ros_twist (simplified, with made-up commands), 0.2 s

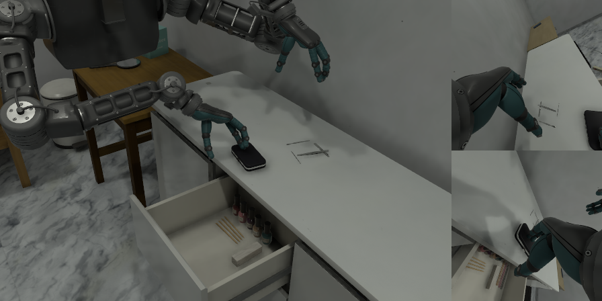R 494 124 253, 55 -5 -83, 17 98 5, 77, tips 15 4 126, 19 99 126, 4 95 125, -12 97 121. L 555 313 453, 4 -1 -100, -91 -41 -3, 96, tips 15 12 123, 21 -106 124, 4 -106 125, -13 -107 122. Camera 1315 -417 906, -69 46 -56, 55 83 0

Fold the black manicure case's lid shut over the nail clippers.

right_twist: {linear: {x: 0.013, y: 0.080, z: 0.050}, angular: {x: -0.10, y: -0.10, z: -0.03}}
right_gripper: {position: 0.079}
right_thumb: {thumb_x: -0.005, thumb_y: -0.073, thumb_z: -0.003}
right_index: {index_x: 0.001, index_y: 0.009, index_z: -0.007}
right_middle: {middle_x: 0.000, middle_y: 0.018, middle_z: 0.000}
right_ring: {ring_x: 0.000, ring_y: 0.000, ring_z: 0.000}
left_twist: {linear: {x: 0.000, y: 0.000, z: 0.000}, angular: {x: 0.00, y: 0.00, z: 0.00}}
left_gripper: {position: 0.096}
left_thumb: {thumb_x: 0.000, thumb_y: 0.000, thumb_z: 0.000}
left_index: {index_x: 0.000, index_y: 0.000, index_z: 0.000}
left_middle: {middle_x: 0.000, middle_y: 0.000, middle_z: 0.000}
left_ring: {ring_x: 0.000, ring_y: 0.000, ring_z: 0.000}
